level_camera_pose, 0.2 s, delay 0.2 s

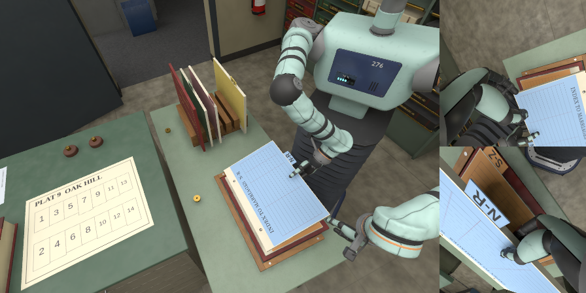R 198 779 451, -89 18 -42, 16 98 7, 5, tips 13 30 105, 18 48 105, 5 48 105. L 239 628 214, -49 62 62, -63 -74 25, 30, tips 12 -18 104, 17 -60 105, 3 -60 105. Base. Camera 1736, -7 78 62, 100 9 0
R550695363411518458516598507005t500500500i500500500m500500500 L560657303451562562437426525030t500500500i500500500m500500500 B500500500

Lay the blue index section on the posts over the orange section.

R551705363410512458511599504000t506533481i498478490m499488494
